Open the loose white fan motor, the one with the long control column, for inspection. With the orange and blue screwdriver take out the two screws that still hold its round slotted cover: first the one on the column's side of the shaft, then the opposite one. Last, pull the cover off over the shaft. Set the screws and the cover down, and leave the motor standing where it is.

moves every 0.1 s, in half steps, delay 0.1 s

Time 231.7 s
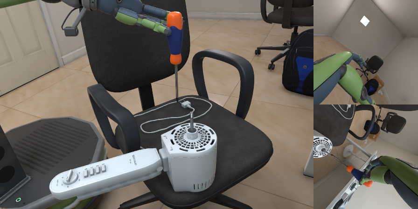C531 R504529377572522434561526575021t527549644i523587645m506583646e468415386 L427491570596527490487512402118t515527641i523390644m506390644e346395570

R504498533499584502500
R507500537503586499500
R510504543507586499500e545526544
R514514558517584497500e540528537
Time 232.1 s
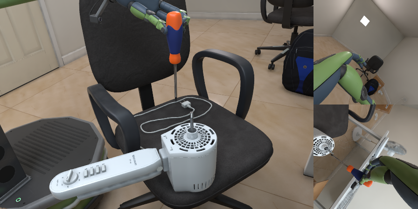C531 R503529381534522409588528540021t527549644i523587645m506583646e476418392 L428491570596527490487512402118t515527641i523390644m506390644e346395570

R518524573529582494500e531528528
R521536595543574490500e524530519
R522546609554564486500e518532509
R524554614561556481500e512536497
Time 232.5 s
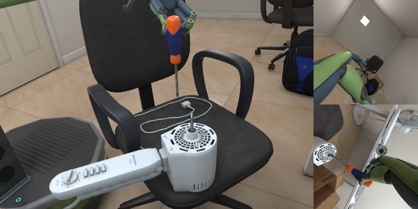C531 R503533391493534406597523501021t527549644i523587645m506583646e481422398 L428492570596527490487512402118t515527641i523390644m506390644e346395570

R523564613562552477500e509546487
R521576604562550473500e505560476
R513590591562548468500e501576467
R507604572559548462500e492594452
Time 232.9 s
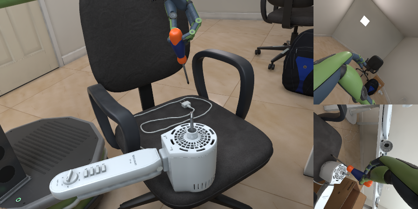C531 R506545410473564428596516478021t527549644i523587645m506583646e483429396 L428492570596527490487512402118t515527641i523390644m506390644e346395570

R500618555557548457500e487610449
R496626540554548453500e476628444
R490632533551546451500e468636442 Le503500499
R488636530549546450500e459646447
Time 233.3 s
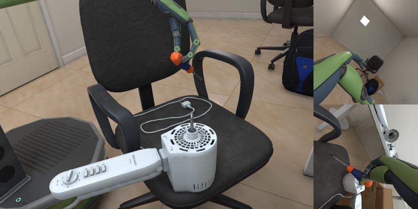C531 R507564422474588459590506456021t527549644i523587645m506583646e482445389 L428491570596527490487512402118t515527641i523390644m506390644e346395570

R485638526548546452500e447654450
R485640526545544453500e439658457
R486642524544542455500e431660468
R487644522537536460500e434656485
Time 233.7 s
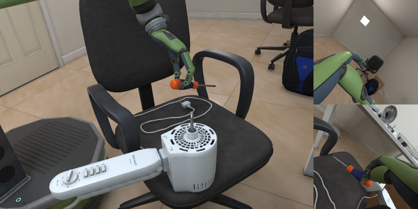C531 R506584428489598485579499438021t527549644i523587645m506583646e475469381 L428491570596527490487512402118t515527641i523390644m506390644e346395570

R487644518529528468500e439646501
R490640511519518480500e454628517
R493630505e468606529
R496614500
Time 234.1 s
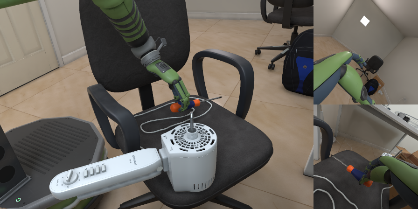C531 R506610433510599506564499423021t527549644i523587645m506583646e465492380 L428492570596527490487512402118t515527641i523390644m506390644e346395570

R497596501502500496500
R497574501
R498554499
R498532499
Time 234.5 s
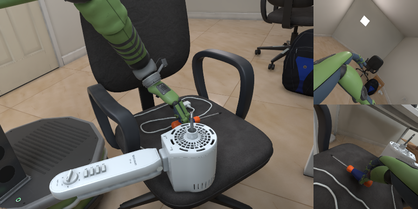C531 R506626433511599508563499422021t527549644i523587645m506583646e463504385 L428491570596527490487512402118t515527641i523390644m506390644e346395569

hold
hold
hold
hold
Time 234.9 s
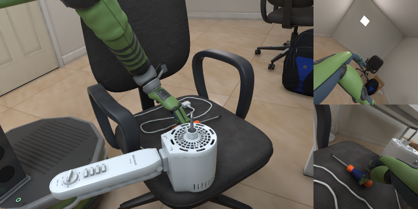C531 R505631433512599508563498422021t527549644i523587645m506583646e463507387 L427491570596527490487512402118t515527641i523390644m506390644e346395569

Rt493480502i500510500m500516500
Rt492472502i500516499m500520500
Rt493472502i500520498m500521500
R498498499t497482501i500507499m500508499
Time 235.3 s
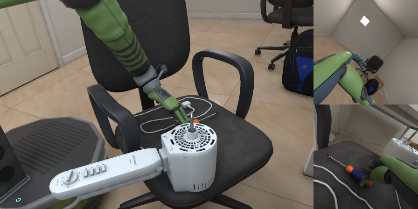C531 R505632433512599508563498422043t521537646i523595645m506594647e463507387 L428492570596527490487512402118t515527641i523390644m506390644e346395569

Rt499498500i500495500m500496498
Rt500504500i500491500m500492498
Ri500493500
Rm500497499
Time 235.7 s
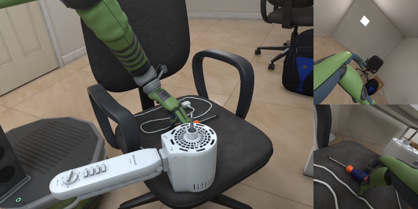C531 R505632433512599508563499422060t519523647i523598644m506598645e463507387 L428491570596527490487512402118t515527641i523390644m506390644e346395569

hold
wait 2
R500470500e497486488
R500442500e501468476
R498406499500502500500e505442462
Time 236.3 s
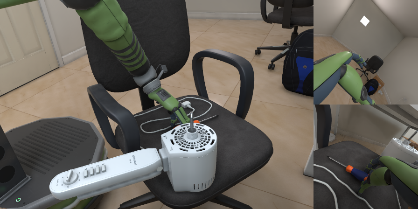C531 R505631433512599508563499422055t519525647i523595644m506595644e463506387 L428491570596527490487512402118t515527641i523390644m506390644e346395570

R497384496e509426458
R496368489499504502500e508410453
R498362481501506503500e502402450
R494364466500510504500e500390449
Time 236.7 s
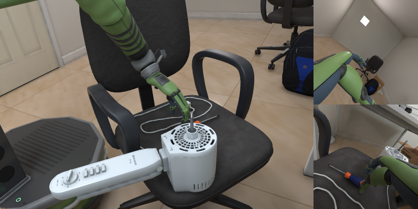C531 R506615433512599508562499422055t519525647i523595644m506595644e463496380 L428491570596527490487512402118t515527641i523390644m506390644e346395570

R493366454501512507500e511368459
R492372443502516510500e525340472
R493376432502518510500e534316490
R493386419501522512500e536300509
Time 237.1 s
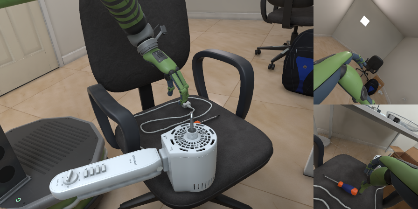C531 R505594426510599508557501418055t519525647i523595644m506595644e465477373 L428491570596527490487512402118t515527641i523390644m506390644e346395570

R493396405501524512500e532298527
R494416390503524512500e522308537
R495434378503524512500e508332537
R498456368504524511500e502366537
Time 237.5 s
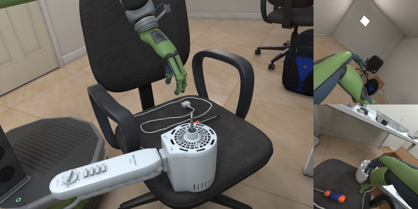C531 R504577412505600508547505412055t519525647i523595644m506595644e470446375 L428491570596527490487512402118t515527641i523390644m506390644e346395570

R500474362504522511500e501402534
R504494364504520511500e501440525
R509514373503518508500
R514536398502514505500
